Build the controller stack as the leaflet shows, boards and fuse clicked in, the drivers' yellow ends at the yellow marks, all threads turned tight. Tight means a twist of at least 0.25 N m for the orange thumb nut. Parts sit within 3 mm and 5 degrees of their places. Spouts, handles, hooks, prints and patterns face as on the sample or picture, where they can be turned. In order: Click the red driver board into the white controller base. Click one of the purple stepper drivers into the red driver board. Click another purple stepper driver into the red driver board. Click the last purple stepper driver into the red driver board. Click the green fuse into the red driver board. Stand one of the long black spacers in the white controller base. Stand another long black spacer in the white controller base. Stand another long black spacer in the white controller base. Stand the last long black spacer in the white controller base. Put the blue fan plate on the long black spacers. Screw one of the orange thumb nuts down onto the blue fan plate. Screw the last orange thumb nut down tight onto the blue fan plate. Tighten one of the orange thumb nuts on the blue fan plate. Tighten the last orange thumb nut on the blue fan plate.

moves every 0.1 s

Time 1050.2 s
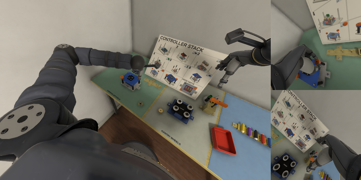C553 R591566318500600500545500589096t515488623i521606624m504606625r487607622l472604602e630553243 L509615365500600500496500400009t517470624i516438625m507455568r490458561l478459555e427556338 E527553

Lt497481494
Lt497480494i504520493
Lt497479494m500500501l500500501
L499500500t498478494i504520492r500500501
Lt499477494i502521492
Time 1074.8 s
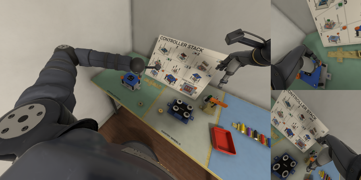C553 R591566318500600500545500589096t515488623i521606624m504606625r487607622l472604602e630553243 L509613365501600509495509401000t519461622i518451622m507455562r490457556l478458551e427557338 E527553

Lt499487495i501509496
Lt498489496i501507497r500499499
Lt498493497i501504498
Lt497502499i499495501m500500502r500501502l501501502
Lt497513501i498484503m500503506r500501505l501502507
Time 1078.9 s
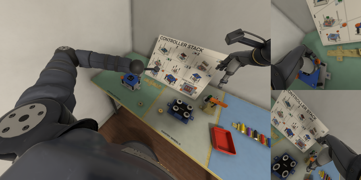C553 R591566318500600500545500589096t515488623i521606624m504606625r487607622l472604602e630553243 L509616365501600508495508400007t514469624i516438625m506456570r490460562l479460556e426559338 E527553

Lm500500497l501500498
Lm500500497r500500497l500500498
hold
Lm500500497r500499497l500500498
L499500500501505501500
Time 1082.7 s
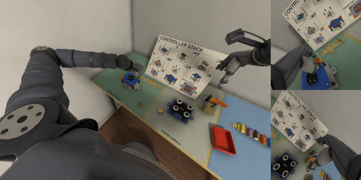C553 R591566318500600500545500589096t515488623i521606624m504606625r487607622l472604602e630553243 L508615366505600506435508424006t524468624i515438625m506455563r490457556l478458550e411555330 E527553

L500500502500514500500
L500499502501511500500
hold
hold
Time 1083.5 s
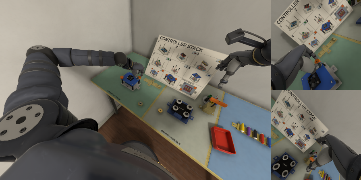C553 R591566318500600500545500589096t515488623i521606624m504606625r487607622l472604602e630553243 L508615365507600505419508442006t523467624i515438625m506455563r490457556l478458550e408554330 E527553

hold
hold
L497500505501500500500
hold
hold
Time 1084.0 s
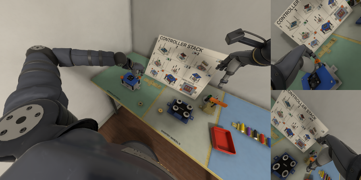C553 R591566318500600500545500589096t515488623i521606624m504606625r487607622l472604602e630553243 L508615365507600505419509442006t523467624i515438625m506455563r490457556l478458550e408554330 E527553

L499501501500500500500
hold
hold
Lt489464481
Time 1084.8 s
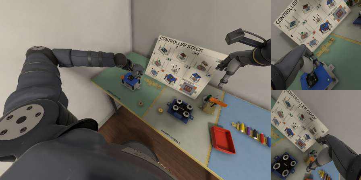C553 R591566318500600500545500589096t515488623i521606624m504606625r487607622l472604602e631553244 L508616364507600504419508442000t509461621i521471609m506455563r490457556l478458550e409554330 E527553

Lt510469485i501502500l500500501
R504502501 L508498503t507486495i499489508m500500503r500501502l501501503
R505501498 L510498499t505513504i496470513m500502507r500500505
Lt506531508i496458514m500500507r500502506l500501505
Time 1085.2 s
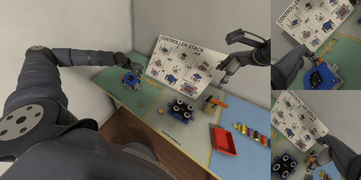C553 R591566318500600500545500589096t515488623i521606624m504606625r487607622l472604602e630553242 L508615366508600506419509442000t509447616i519466613m506456566r490458558l478459553e409554329 E527553

L503502495t505536509i497460513m500500504l500501504
Lt509534507i495459509m500500505r500501503
R499501502 L498509496t511527503i493469503r500500502l500500502
Lt505508501i498496500r500500502
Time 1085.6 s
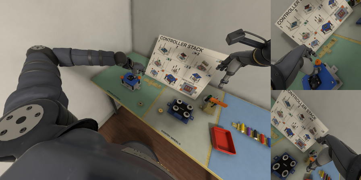C553 R591566318500600500545500589096t515488623i521606624m504606625r487607622l472604602e630553243 L509615365508600505419509442029t514482625i515419626m506457573r490459563l478460557e409554329 E527553

L499502499t503503500i500508500r500500502l500500502
Lt501499500
Lt501498500i501506500r500501501
Lt501497500r500501501l501500501
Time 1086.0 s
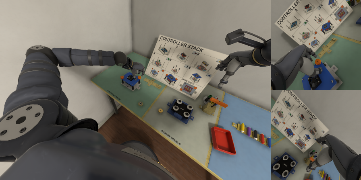C553 R591566318500600500545500589096t515488623i521606624m504606625r487607622l472604602e630553243 L509615365507600505419509442028t516484624i515426626m506457574r490459565l478460559e409554329 E527553

Lt500496500
Lt500496500l501501501
Lt500495500
Lt500495500
hold
Lt499496500
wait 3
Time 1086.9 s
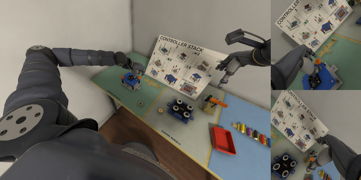C553 R591566318500600500545500589096t515488623i521606624m504606625r487607622l472604602e630553243 L509615365507600505419509442021t515477624i515427626m506457574r490460566l479461560e409554329 E527553

hold
hold
Lt500498499
hold
Lt500499499
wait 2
L499498502i500503499
L498494504t501494500i501508499m500500499r500500499l500500499
L498488503t501487498i502516497m500500497r500500497l500500497
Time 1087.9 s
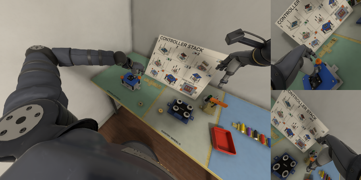C553 R591566318500600500545500589096t515488623i521606624m504606625r487607622l472604602e630553243 L508614366507600505419509442018t515476624i515430625m506457574r490460566l479461560e408553329 E527553

L499485501t502479495i503522494l501500497
L500487500t499504501i499495501m500500502r500500501l500500501
L499491500t499511502m500500502l500500502
L495495500500499500500m500500502
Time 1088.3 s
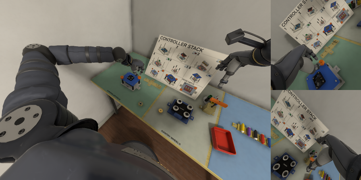C553 R591566318500600500545500589096t515488623i521606624m504606625r487607622l472604602e630553243 L508609366507600505419509442009t515470623i516435625m506457573r490460565l479461559e408552329 E527553

L489499500500497500500m500500501
L478501499500491500500
L468501499500486500500
L458501500501481500500
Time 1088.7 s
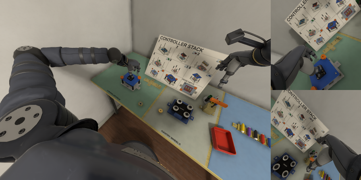C553 R591566318500600500545500589096t515488623i521606624m504606625r487607622l472604602e630553243 L499609366507600506426509433018t515477624i515430626m507457574r490460566l479461559e401552324 E527553

L453501500500478501500
L456502500500479501500
L464501500500482500500
L475501500500489500500
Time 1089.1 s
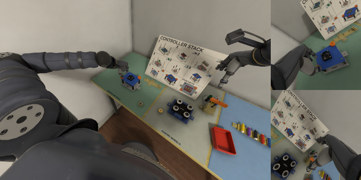C553 R591566318500600500545500589096t515488623i521606624m504606625r487607622l472604602e630553243 L481610366505600508450509414019t515477624i515430626m507457574r490460566l479461559e391552314 E527553

L484501500500495501500
L492501500500498501500
L498500500
hold
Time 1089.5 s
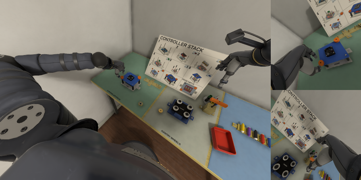C553 R591566318500600500545500589096t515488623i521606624m504606625r487607622l472604602e630553243 L476610366504600508454509412019t515477624i515430626m507457574r490460566l479461559e389552311 E527553

hold
hold
L500501499
L501502498
L502505498
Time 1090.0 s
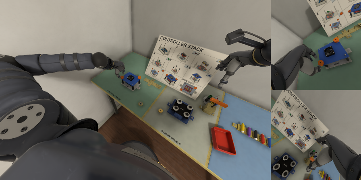C553 R591566318500600500545500589096t515488623i521606624m504606625r487607622l472604602e630553243 L477610366504600508454509412019t515477624i515430626m507457574r490460566l479461559e389552311 E527553

L502508498499500499500
L501510498
L500510499
L500507500
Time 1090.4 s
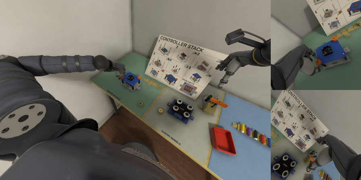C553 R591566318500600500545500589096t515488623i521606624m504606625r487607622l472604602e630553243 L477614365504600507454509412019t515477624i515430626m507457574r490460566l479461559e389553311 E527553

L500504500
L500502500
hold
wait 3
Lt500495500i500506500
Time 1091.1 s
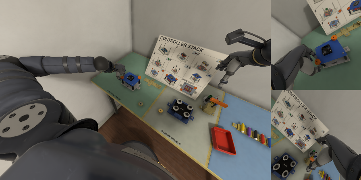C553 R591566318500600500545500589096t515488623i521606624m504606625r487607622l472604602e630553243 L477615365504600507454509412019t515477624i515430626m507457574r490460566l479461559e390553312 E527553

hold
Li500506500
Lt500497501i500506500
Lt500497500i501506500
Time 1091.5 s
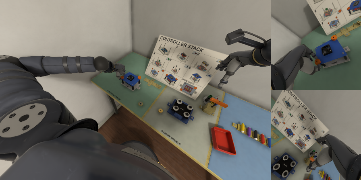C553 R591566318500600500545500589096t515488623i521606624m504606625r487607622l472604602e630553243 L477615365504600507454509412012t515473624i515436626m507457574r490460566l479461559e389553312 E527553

Lt500494498i501509497
Lt502478492i504523490m500500497r500499498l500500498
Lt504464484i507535481r500500497l501500497
Lt505461481i508537479m500500497
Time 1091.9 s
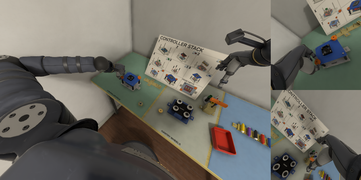C553 R591566318500600500545500589096t515488623i521606624m504606625r487607622l472604602e630553243 L477615365504600507454509412008t514470624i515439625m507457572r490460564l479461557e389553312 E527553

Lt506461481i508537479m500500497r500500497l501499497
Lm500500497r500500497
Lt507462482i508538479m500500497l500500498
Lm500500497r500500497l500500498
L500499500500501501500
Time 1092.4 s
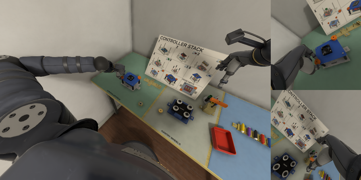C553 R591566318500600500545500589096t515488623i521606624m504606625r487607622l472604602e630553243 L477615365504600507454509412007t514470624i516438625m507457568r490460560l479460554e389553312 E527553

L499500499500505501500m500500497r500499497l500499498
L499500500500512500500
L498500500500517500500m500500497l500499498
L498500501500519500500r499499498
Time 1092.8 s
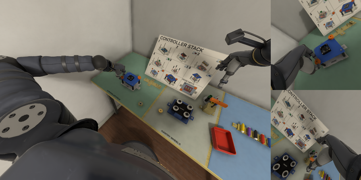C553 R591566318500600500545500589096t515488623i521606624m504606625r487607622l472604602e630553243 L477615365504600507441508420007t517469624i515438625m507456565r490459557l479459552e388553310 E527553

L499500501500519500500
L499500501500518499500m500499499r499499499l500499499
L499500501500517499500
L500500501501516500500t498464482m500499499r500498499
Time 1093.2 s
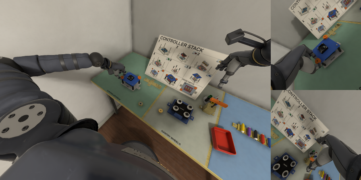C553 R591566318500600500545500589096t515488623i521606624m504606625r487607622l472604602e630553243 L477615366507600505422508438006t523468624i515438625m507456563r490458556l478458551e387552309 E527553

L500499501501516500500
L501499501500514500500
L501499500500510500500t493465483i508539478
L501499500
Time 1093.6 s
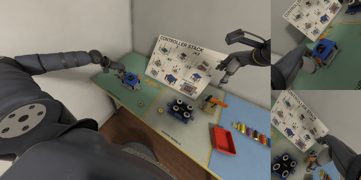C553 R591566318500600500545500589096t515488623i521606624m504606625r487607622l472604602e630553243 L477615366507600504412508454006t525468623i515438625m507455563r490457555l478458551e388552310 E527553

Lt490465483
hold
hold
Lt489465482i508539477
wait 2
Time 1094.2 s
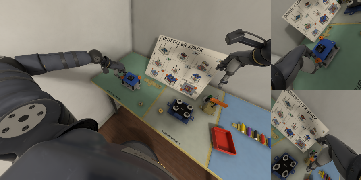C553 R591566318500600500545500589096t515488623i521606624m504606625r487607622l472604602e630553243 L477615366507600504411508454006t525468623i515438625m507455563r490457555l478458550e388552310 E527553

L500500501500507500500t488465482i508540477
L500500501500512500500
L500499501500510500500t487465482e503497505
Lt486465482
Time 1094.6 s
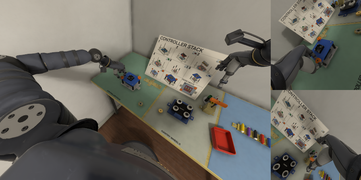C553 R591567318500600500545500589096t515488623i521606624m504606625r487607622l472604602e630553243 L477616366508600503407508464006t526468623i515438625m507455563r490457555l478458550e389553311 E527553

hold
hold
hold
L501499502500507500500t485465482i508541476
L501499502500512500500
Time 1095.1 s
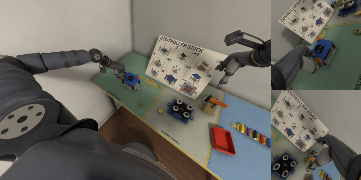C553 R591567318500600500545500589096t515488623i521606624m504606625r487607622l472604602e630553243 L477616367508600503406508467006t526468623i515438625m507455563r490457555l478458550e389552311 E527553

L501499502500510499500
Lt494471485i507540475
L497500494499502501500t511488496i507531481
Lt511491497i505526483
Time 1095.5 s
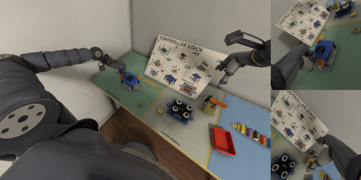C553 R591568318500600500545501589096t515488623i521606624m504606625r487607622l472604602e629553241 L478616368509600503404510475000t507443612i518452621m507454562r490457555l478458550e390552312 E527553

R496497497 L492499492
Lt510488494i506529482
Li506530481
hold
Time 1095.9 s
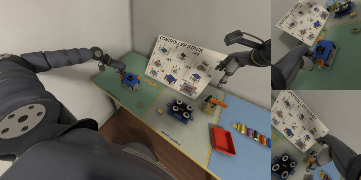C553 R591567318500600500545500589096t515488623i521606624m504606625r487607622l472604602e630553242 L478616368509600503404510475000t509443614i518451623m507454563r490457555l478458550e390553312 E527553

R498497496 Lt510490496i506528483m500500498r500499499l500499499
Lt508497499i505521489m500499498r500499498l500499498
L498499498500500500500t507504502i503514494
R498499498 Lt506512505i502506499m500499498r500499498l500499498
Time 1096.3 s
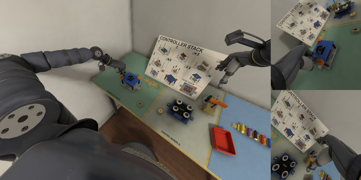C553 R591567318500600500545500589096t515488623i521606624m504606625r487607622l472604602e630553242 L478615369509600504404510475000t508445615i517451624m507453562r490456554l478457549e391553313 E527553

L497499497500500500500t505518506i501497502m500501498l500499500
Li502497502m500502502r500501502l501501502
R499499499 L498501498m500503504r500502504l501502504
R500499499 L500501498t503505502m500502505r500502505l501502504
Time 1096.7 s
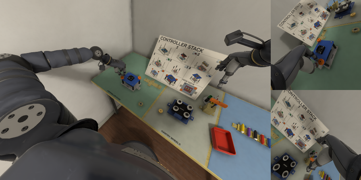C553 R591567318500600500545500589096t515488623i521606624m504606625r487607622l472604602e630553243 L478615369510599504404510475000t512460620i519446627m507455562r490457555l478458550e391553313 E527553

Lt502505502i500501500m500501505l501501503
R501500499 Lt502510503i499492501m499500506r500501504l500501503
Lt503515502i498482501m499500506l501502506
Lt503516502i497481500m499500506r500503504l500501504
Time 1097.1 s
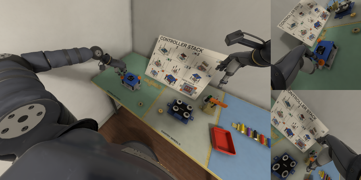C553 R591567318500600500545500589096t515488623i521606624m504606625r487607622l472604602e630553242 L479615369510599504404510475003t511466622i518441628m506456569r490459560l478460555e391553314 E527553

R499500500 Lt504514502i497486499m500501505r500502504l500500503
L499501499t504509502i499496498m500500502l500500502
L498500499t501502501i499501498m500500502l501501502
Lt500498501r500499501l500500501
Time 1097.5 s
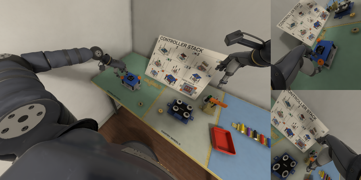C553 R591567318500600500545500589096t515488623i521606624m504606625r487607622l472604602e630553243 L478615369509599504404510476023t516481624i516429626m506456574r490461564l478460558e391553313 E527553

Lm500500501r500499501l500500501
L500500500t499498500r500499501
hold
Lr500500501
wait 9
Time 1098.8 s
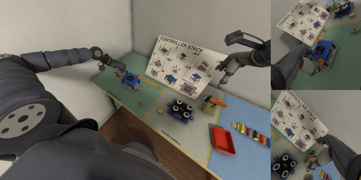C553 R591567318500600500545500589096t515488623i521606624m504606625r487607622l472604602e630553243 L478615368509600504404510475020t515477625i515430625m506456575r490460566l478461560e391553313 E527553

L500496500t500506500i500493500
L500490500t500513500i500486500
L500480500
R500499500 L500472500
